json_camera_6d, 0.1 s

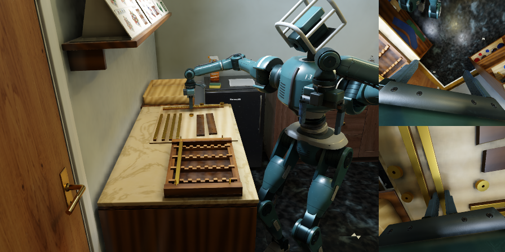R 11 -126 1994, 4 92 39, 4 39 -92, 15. L 412 -3 999, 5 92 39, 62 28 -73, 110. Base. Camera 708, -4 -92 -39
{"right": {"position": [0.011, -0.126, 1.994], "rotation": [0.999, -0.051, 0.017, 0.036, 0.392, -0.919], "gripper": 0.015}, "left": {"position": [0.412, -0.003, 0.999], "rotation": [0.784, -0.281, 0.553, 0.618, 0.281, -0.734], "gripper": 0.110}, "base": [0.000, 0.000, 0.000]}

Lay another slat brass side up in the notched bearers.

{"right": {"position": [0.009, -0.166, 1.971], "rotation": [0.998, -0.056, 0.029, 0.049, 0.391, -0.919], "gripper": 0.000}, "left": {"position": [0.412, -0.003, 0.999], "rotation": [0.784, -0.281, 0.553, 0.618, 0.281, -0.734], "gripper": 0.110}, "base": [0.000, 0.000, 0.000]}
